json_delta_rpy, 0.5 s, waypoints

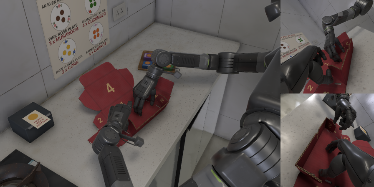R 494 -52 17, 2 0 -100, 12 99 0, 65, tips 16 6 124, 24 88 126, 7 84 125, -10 40 66, -22 39 59. L 490 72 56, 24 -60 -76, -28 71 -65, 19, tips 16 -23 107, 17 -71 108, 6 -43 72, -10 -40 64, -21 -39 58. Base. Camera 14 676 777, 45 -65 -62, -82 -57 0

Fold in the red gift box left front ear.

{"right": {"position": {"x": -2.2, "y": -3.5, "z": -17.1}, "rotation": {"roll": -1.4, "pitch": 0.9, "yaw": 0.2}, "grip": 0.52, "thumb": {"thumb_x": -0.3, "thumb_y": 8.4, "thumb_z": 0.0}, "index": {"index_x": 0.1, "index_y": -3.5, "index_z": -0.2}, "middle": {"middle_x": -0.5, "middle_y": -1.8, "middle_z": -0.4}, "ring": {"ring_x": 0.0, "ring_y": 0.0, "ring_z": -5.1}, "little": {"little_x": 0.9, "little_y": 0.7, "little_z": -4.7}}, "left": {"position": {"x": -35.1, "y": -34.3, "z": -12.6}, "rotation": {"roll": 4.2, "pitch": 1.6, "yaw": -15.9}, "grip": 0.37, "thumb": {"thumb_x": 0.9, "thumb_y": 14.3, "thumb_z": -1.3}, "index": {"index_x": -0.6, "index_y": -7.1, "index_z": -1.2}, "middle": {"middle_x": 0.0, "middle_y": -0.2, "middle_z": 2.0}, "ring": {"ring_x": 0.0, "ring_y": 0.0, "ring_z": 2.6}, "little": {"little_x": -0.1, "little_y": -0.2, "little_z": 1.3}}, "base": {"forward": 0.1, "left": -0.2, "turn_left": 0.0}}
